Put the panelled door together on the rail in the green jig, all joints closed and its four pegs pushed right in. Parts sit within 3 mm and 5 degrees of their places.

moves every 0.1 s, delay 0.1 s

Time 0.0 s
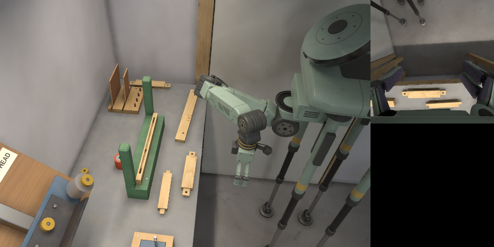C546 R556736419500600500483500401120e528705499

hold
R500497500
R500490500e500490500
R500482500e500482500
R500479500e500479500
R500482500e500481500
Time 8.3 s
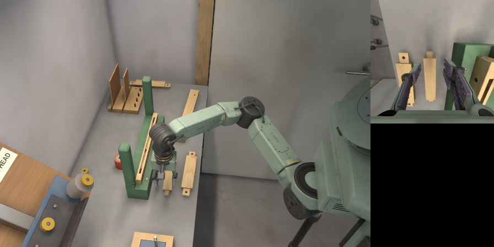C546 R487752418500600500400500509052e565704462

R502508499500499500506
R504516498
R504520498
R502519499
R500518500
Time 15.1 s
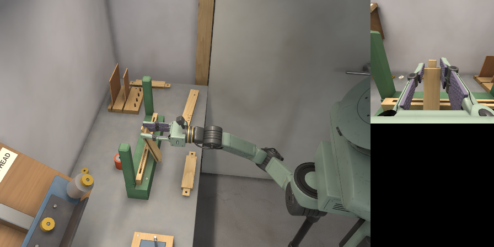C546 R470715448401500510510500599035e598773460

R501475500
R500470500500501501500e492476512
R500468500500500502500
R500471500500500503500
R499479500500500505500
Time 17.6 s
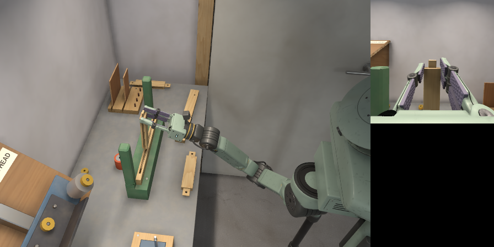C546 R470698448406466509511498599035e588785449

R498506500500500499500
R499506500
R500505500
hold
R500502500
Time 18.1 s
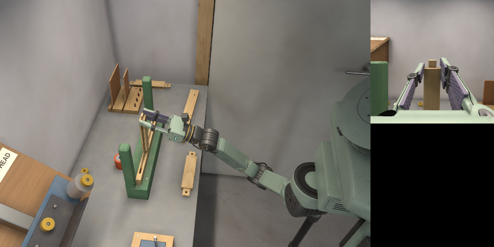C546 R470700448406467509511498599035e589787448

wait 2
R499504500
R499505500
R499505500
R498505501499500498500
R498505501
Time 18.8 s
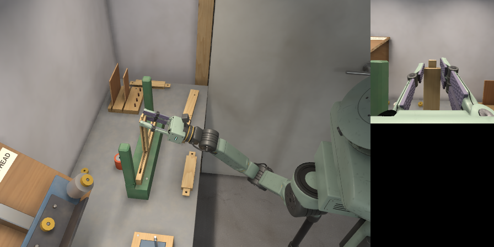C546 R470701448406466509511498599035e589787447

hold
hold
R498508500500500498500
R498511500
R498513501499500497500
R497514502
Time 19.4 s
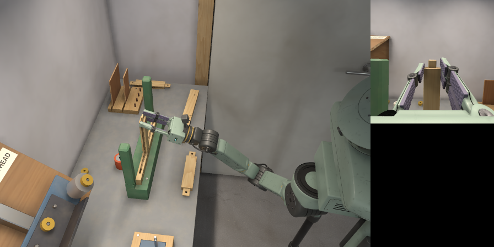C546 R470702447406466509511497599035e590788446

R496516502
R495518502499500495500
R494519502
hold
hold
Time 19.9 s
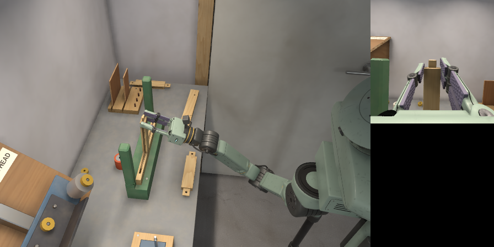C546 R470703447407465509511497599036e590789445

hold
R495516502
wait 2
R496512502499500496500
R497508501499500497500
R498504501500500499500
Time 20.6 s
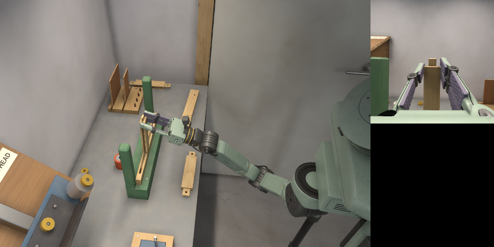C546 R470703447407465509510498599035e590789445

R499501501500500500513
R500500501
hold
hold
R500500500
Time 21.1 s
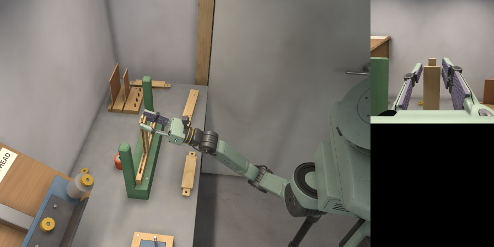C546 R470703448407466509510498599048e590789446

hold
R500502500
R500507500500500497500
R500513500499501494500
R499518500498501491500e506498504
R498522500498500490500
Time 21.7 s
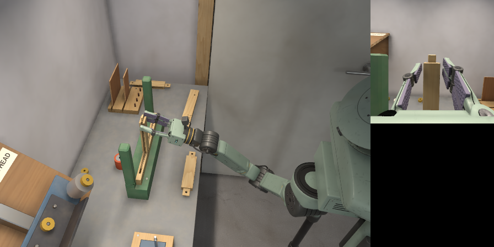C546 R470707448405471510511498599048e591789446

R499523501498500489500
R500524500498500488500
R500523500498500488500
R499522501498500489500
R499517500499500492500
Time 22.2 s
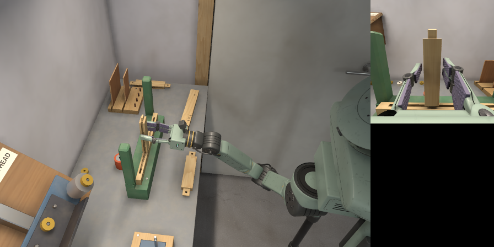C546 R470718448401490511511499599048e594788448

R499511500499500494500e503495505
R500506500e502495504
R500503501500500498500
R500502500500500499500
hold
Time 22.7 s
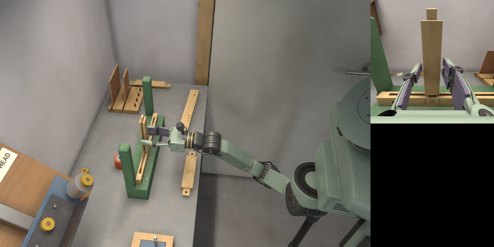C546 R469724448401500511511500599048e595786450

hold
hold
hold
hold
R500501499500500500473
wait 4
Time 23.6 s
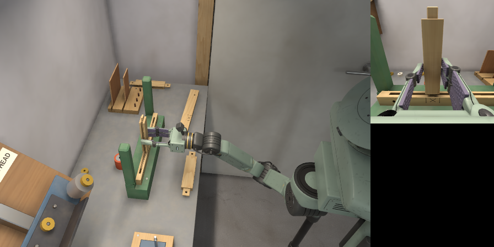C546 R469724448401500511511500599036e595786449

hold
hold
hold
hold
hold
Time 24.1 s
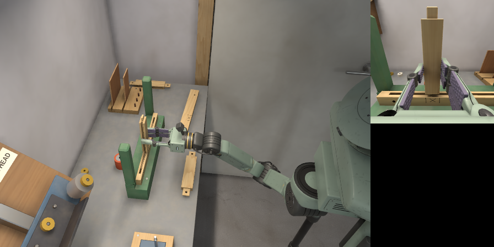C546 R469724448401500511511500599035e595786449

R500500501499500500500
R500501502498500499500
R499502503
R499502504498500499500
R500503504
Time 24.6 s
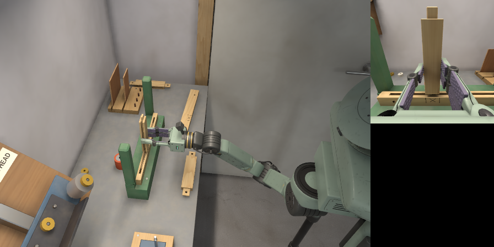C546 R469724448401500511511502599035e595786449

R500503504499501499500
R499504503500501499500
R499504502502501499500
R499504501503500498500
R499505500503500498500
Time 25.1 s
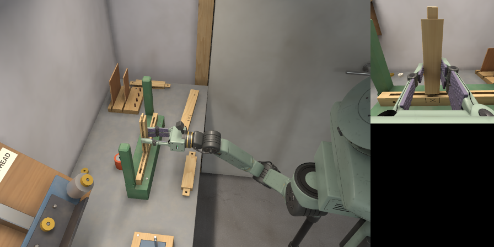C546 R469724448401500511511503599035e595786449

R499505500503501498500
R499505500503501498500
R499507501
R499509502500500498500
R498510502
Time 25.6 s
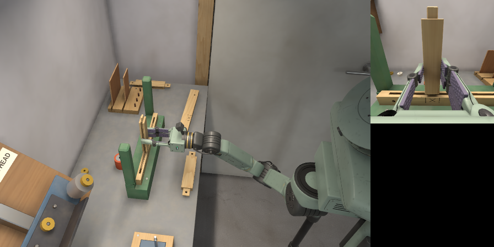C546 R469724448401500511511500599035e595786449

R498511502499500497500
R497512502
R497512502499501496500
hold
R497512502499500496500
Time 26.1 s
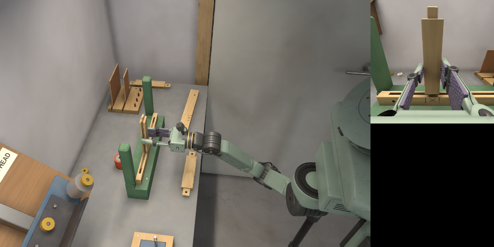C546 R470724448401499511511501599035e595787449

hold
R497512501
hold
R497510503498500496500
R497509505497500496500
R497508504
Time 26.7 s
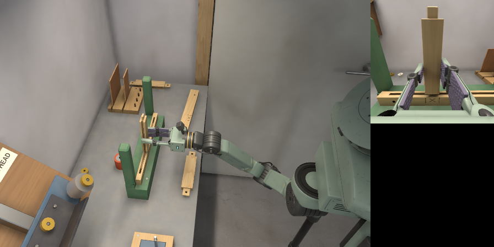C546 R469724449401500510510503599035e595787449

R498507503
R498507502502501497500
R498507501503501497500
R498507500504501497500
R498507500505500497500
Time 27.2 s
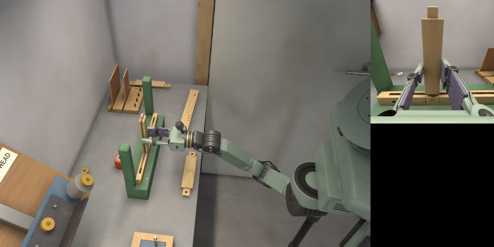C546 R469724449401501511511502599035e595786450

R498507500505500497500
R498507500
R499508502
R499509503498501498500
R498509504497501498500
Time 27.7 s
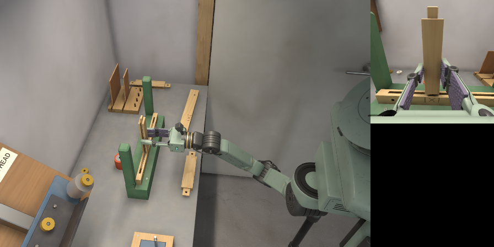C546 R469724448401501511511497599035e595785450

R498509503498500497500
R498508502498500498500
R498508502
hold
hold
R498510500
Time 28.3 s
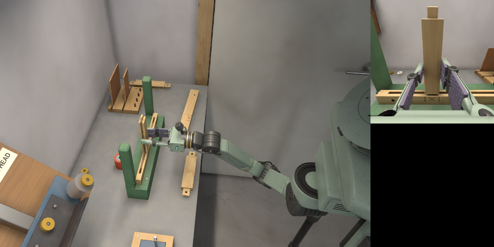C546 R469725449401502511511501599035e595786449

R498512500
R498513500500500498500
R498512500500500497500e503500500
R497512500e502499502
R497512500e501499501
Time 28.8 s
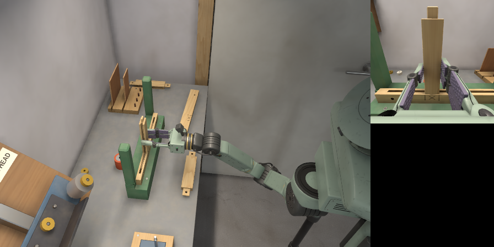C546 R469726448401500511511500599035e596787448

hold
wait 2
R498509500499500497500
R499506500500500498500
R499504500500500499500
R500502500500500500517
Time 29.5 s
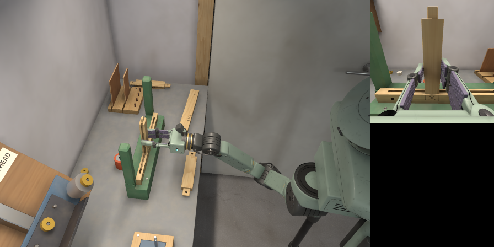C546 R469726448401500511511500599035e596787448

hold
hold
hold
hold
hold
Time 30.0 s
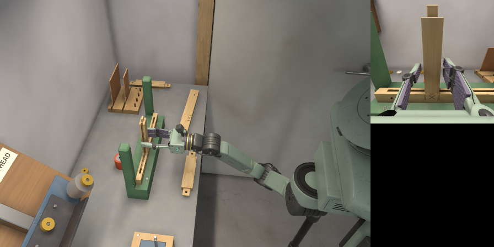C546 R469727448401500511511500599053e596788448

R501500499
R508500499
R515500498
R516500498
R512500498
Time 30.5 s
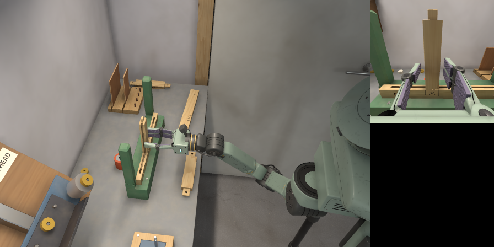C546 R474726447401500511511500599052e600790446

R507501500
R504501500
hold
R501500500
hold
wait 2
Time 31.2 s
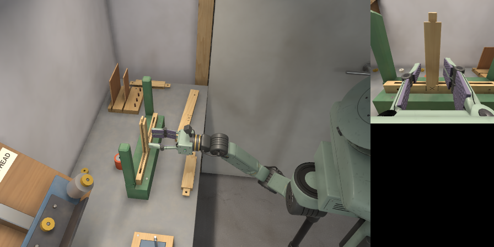C546 R477727447401500511511500599052e601790446

R506499501498501498476
R512498502496502495500e505493508
R520497504493503492500e507487513
R526496506491505490500e507483516
R529495506489506488500
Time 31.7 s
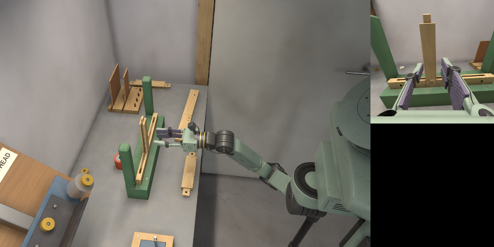C546 R483726449402510514515507599037e603788449

R528495507489506487500
R526494507488507487500
R523494507488508487500
R519494507489509487500
R516494507489509487500
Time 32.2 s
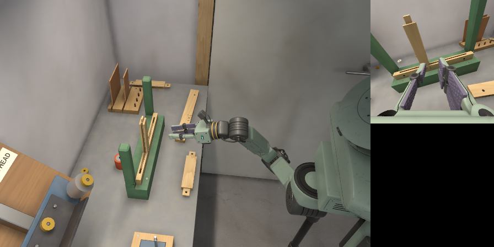C546 R497723452409535522531522593028e605774459

R513494506489510488500
R510494506490510489500
R506494506490511489500e491459515
R504494507490512489500e499448515
R500493506491512489500e503443514
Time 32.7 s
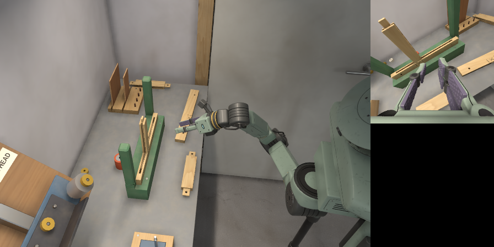C546 R503719456426561529556530577028e601748470

R497493506491512490500e504441510
R495495505492512491500e498448505
R494495505493511492500
R495496503495508494500e496467500
R496497502497505497500e502472499
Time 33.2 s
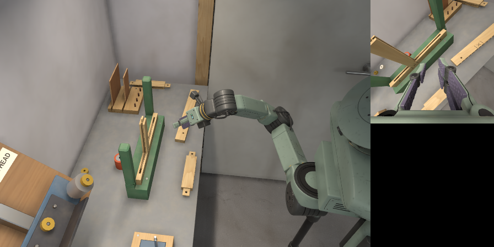C546 R501716458443575533574530561028e599727473

R499498502e503486499
hold
R499501500500500500500
R500500500
hold
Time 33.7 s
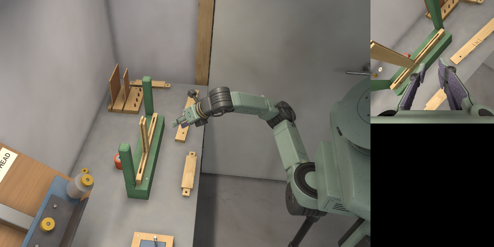C546 R500716459445577534576529557028e600719473

B501497500
B503493500
B506488500
B509483500
B511478500
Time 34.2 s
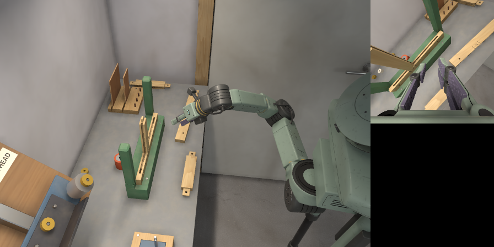C546 R499716463445576534576529558028e599719476

B513473500
B515469499
B516466499
B518463500
B520461500
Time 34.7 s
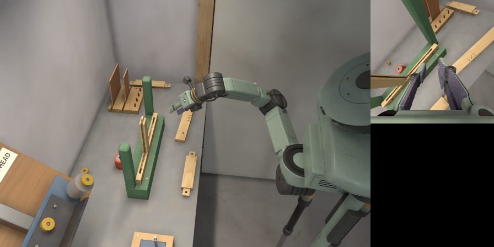C546 R495716480445576534576529557028e596719492

B520459500
B520458499
B521457499
B522456499
B521458500
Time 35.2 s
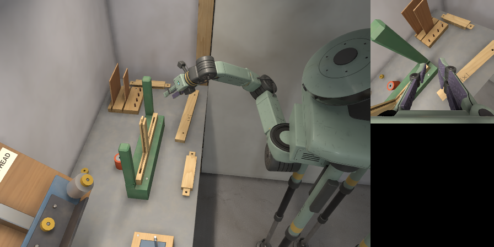C546 R489716508445577534577529557028e589719521

B521458500
B519460500
B518462500
B517466500
B516468499
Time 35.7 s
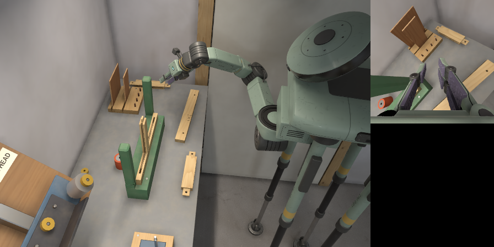C546 R483716531445577534577529557028e584719544

B514471499
B512476500
B510481500
B507486500
B504490500
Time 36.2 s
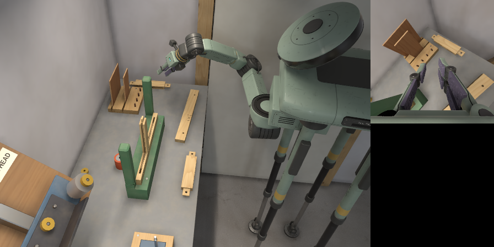C546 R480716544445577534577529557028e580719558

B502495500
hold
hold
hold
hold
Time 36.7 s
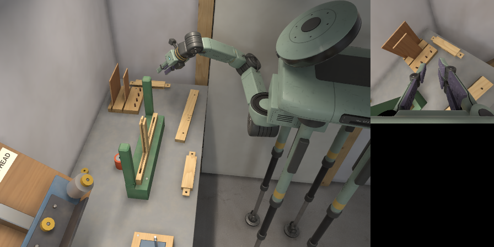C546 R480716545445577534577529557028e580719559

R497499501499502499500e498491499
R494498501498504497500e495482498
R490496502496507495500e491471496
R486495503495510494500e486463493
R481495504495513493500e479460490
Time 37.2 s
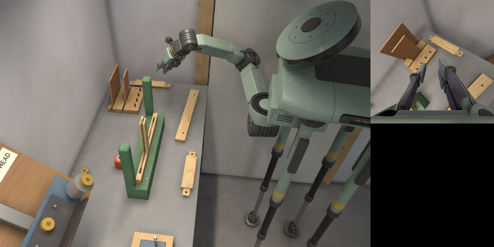C546 R476714547454582535584527547028e576708557

R477495504495514493500e469466488
R473495504495515494500
R470495504496515494500
R466496504497515493500
R464497503497515493500
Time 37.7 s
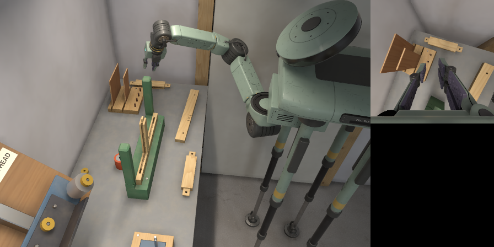C546 R461712549476590537596518520028e555694549

R460498503498516494500
R458500503499515495500
R459502502499514495500
R465504501500512496500
R475505500501508497500
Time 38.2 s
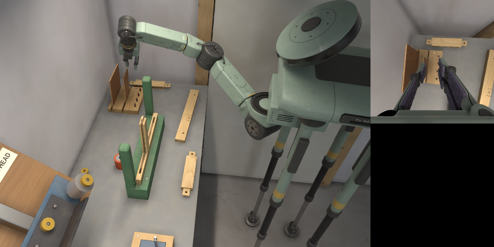C546 R442712550495593537600508495028e531689534

R486504501501504499500
R493502501
R496501501
R498501500501500500500
R499501500
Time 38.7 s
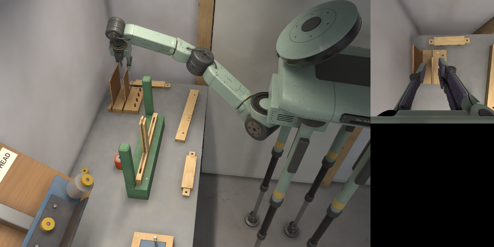C546 R436713550499593538599506489028e520690523

hold
hold
hold
R500506499
R500512499499500500500
R500516499
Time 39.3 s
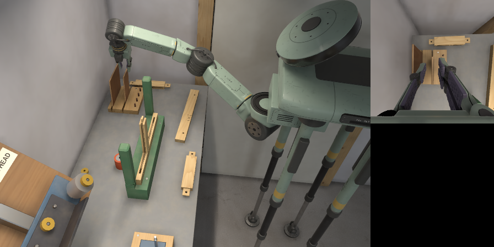C546 R436715550499592538599506489028e520690524

R499517499
R499517500
R499516500
R499514500
R500511500
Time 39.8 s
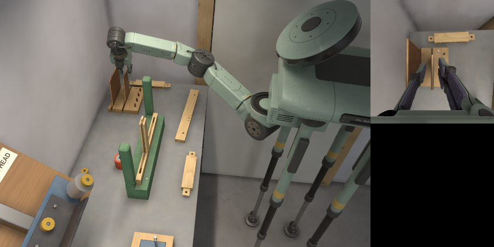C546 R435724550499593538599506489028e522695527

R500506500
R500502500
hold
R500500500500500500472
hold
hold
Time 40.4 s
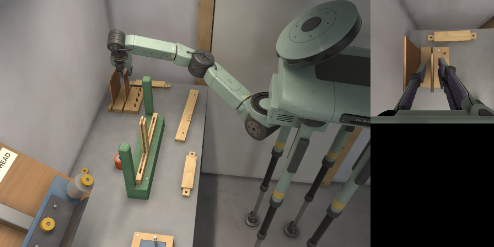C546 R435726550499593538599506489023e522696529

hold
hold
hold
hold
hold
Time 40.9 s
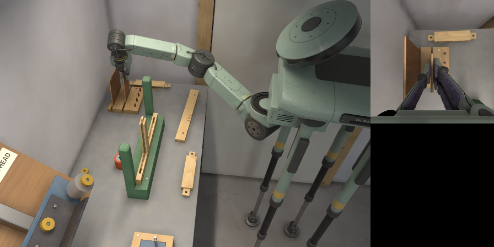C546 R435726550499593538599506489005e522696529

hold
hold
R501491500
R501483500
R501481500500499500500
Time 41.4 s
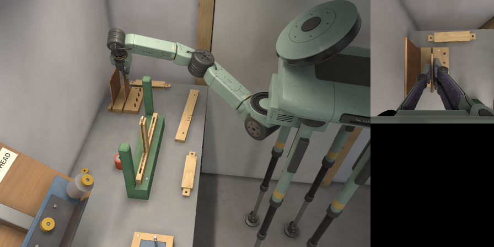C546 R435724550499593537599506489005e522695528

R502484500500498500500
R504489500500496500500
R508491500499493500500
R512491501497488499500
R515489501496485499500
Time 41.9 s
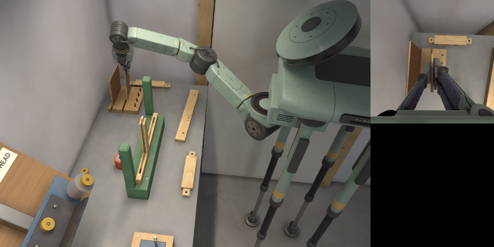C546 R438717550496593536600506497005e524692528

R517488501496483499500
R518487500496482499500
R519488498496481499500e521501516
R519488497496481499500
R519489495497481499500
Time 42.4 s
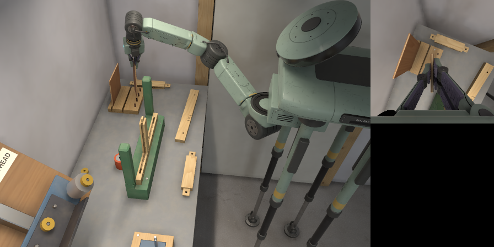C546 R447710549486595527595505530005e536690538

R519489494498482499500
R519490492498481500500
R519490490498481500500
R519490489498481500500
R519490487499481500500e519498508
